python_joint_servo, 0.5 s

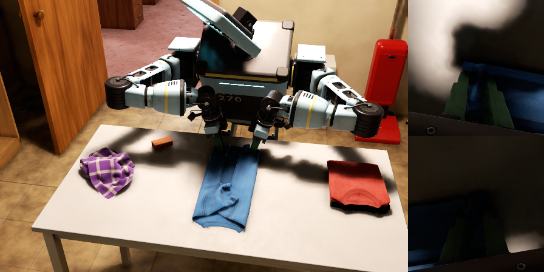R joints 126 33 -92 136 88 -73 14, 335 -50 838, 0 26 -97, -100 0 0, 18. L joints 122 38 -88 140 86 -77 13, 330 71 838, 1 -26 -97, 100 1 1, 19. Torso joints 303. Base. Camera 1678 170 1813, -81 -17 -56, -20 98 -1
right.servo_j([2.208, 0.584, -1.610, 2.380, 1.532, -1.275, 0.236])
right.gripper.move(0.018)
left.servo_j([2.125, 0.658, -1.529, 2.438, 1.502, -1.348, 0.229])
left.gripper.move(0.019)
torso.move(0.303)
base.move(0.000, 0.000, 0.000)

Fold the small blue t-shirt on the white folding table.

right.servo_j([2.198, 0.590, -1.616, 2.359, 1.526, -1.271, 0.205])
right.gripper.move(0.007)
left.servo_j([2.120, 0.656, -1.534, 2.409, 1.501, -1.350, 0.208])
left.gripper.move(0.006)
